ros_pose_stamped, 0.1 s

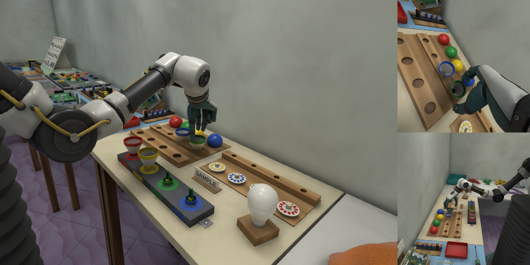R 589 -256 81, 0 0 -100, 94 33 0, 70, tips 15 4 124, 23 89 125, 6 89 125, -10 40 66, -21 39 60. Base. Camera 24 -666 372, 75 53 -39, 59 -80 4
pose: {position: {x: 0.5891, y: -0.2562, z: 0.0810}, orientation: {x: -0.580, y: -0.815, z: 0.000, w: 0.002}}
gripper: {position: 0.0697}
thumb: {thumb_x: 0.0148, thumb_y: 0.0044, thumb_z: 0.1244}
index: {index_x: 0.0233, index_y: 0.0890, index_z: 0.1251}
middle: {middle_x: 0.0060, middle_y: 0.0893, middle_z: 0.1253}
ring: {ring_x: -0.0096, ring_y: 0.0402, ring_z: 0.0662}
little: {little_x: -0.0210, little_y: 0.0393, little_z: 0.0596}
base: {forward: 0.0000, left: 0.0000, turn_left: 0.000}

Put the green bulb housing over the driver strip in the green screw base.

pose: {position: {x: 0.6013, y: -0.2520, z: 0.0740}, orientation: {x: -0.562, y: -0.827, z: 0.000, w: 0.002}}
gripper: {position: 0.0698}
thumb: {thumb_x: 0.0148, thumb_y: 0.0047, thumb_z: 0.1244}
index: {index_x: 0.0234, index_y: 0.0888, index_z: 0.1251}
middle: {middle_x: 0.0060, middle_y: 0.0895, middle_z: 0.1252}
ring: {ring_x: -0.0096, ring_y: 0.0402, ring_z: 0.0663}
little: {little_x: -0.0207, little_y: 0.0393, little_z: 0.0596}
base: {forward: 0.0000, left: -0.0002, turn_left: 0.000}
